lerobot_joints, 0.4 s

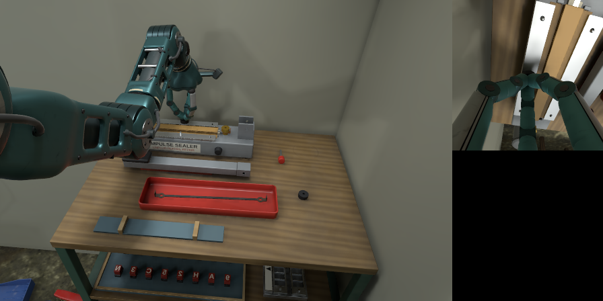R joints 9 46 65 -9 -72 -166, 668 -109 91, 1 0 -100, -92 39 -1, 0, tips 0 -7 153, 6 4 153, -6 4 153. Torso joints 653. Base. Camera -88 -204 574, 78 -3 -63, 0 -100 4
{"j1.pos": 8.8, "j2.pos": 46.5, "j3.pos": 64.7, "j4.pos": -9.5, "j5.pos": -71.8, "j6.pos": -166.3, "grip.pos": 0, "thumb_x.pos": 0.0, "thumb_y.pos": -7.1, "thumb_z.pos": 153.4, "index_x.pos": 6.2, "index_y.pos": 3.6, "index_z.pos": 153.2, "middle_x.pos": -6.1, "middle_y.pos": 3.5, "middle_z.pos": 153.2, "t1.pos": 653.2, "forward.pos": 0.0, "left.pos": 0.0, "turn_left.pos": 0.0}

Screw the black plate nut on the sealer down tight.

{"j1.pos": 5.0, "j2.pos": 53.3, "j3.pos": 45.4, "j4.pos": -32.4, "j5.pos": -75.0, "j6.pos": -124.6, "grip.pos": 0, "thumb_x.pos": 0.0, "thumb_y.pos": -1.4, "thumb_z.pos": 150.5, "index_x.pos": 0.0, "index_y.pos": -0.5, "index_z.pos": 150.0, "middle_x.pos": 0.1, "middle_y.pos": -0.6, "middle_z.pos": 150.0, "t1.pos": 652.6, "forward.pos": 0.2, "left.pos": 0.0, "turn_left.pos": 0.0}
